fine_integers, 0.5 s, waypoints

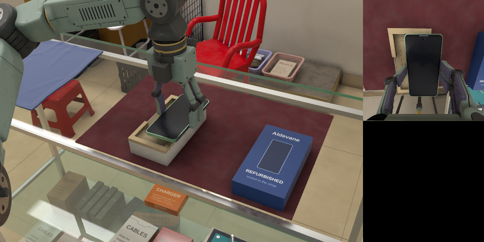R 605 -180 985, -1 -5 -100, -3 -100 5, 74. Camera 29 -542 1498, 67 41 -62, 48 -87 -6
60469,-18026,98506,30939,-412,-210,7356

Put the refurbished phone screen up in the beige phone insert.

60590,-15268,97108,30789,-403,-471,6440
